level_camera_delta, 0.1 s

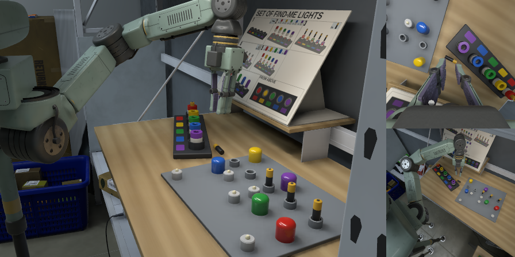R 65 247 887, -9 99 -9, -71 0 71, 21. Base. Camera 376, 0 33 94, 100 1 0

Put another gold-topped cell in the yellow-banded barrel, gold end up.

R502503497499455501500
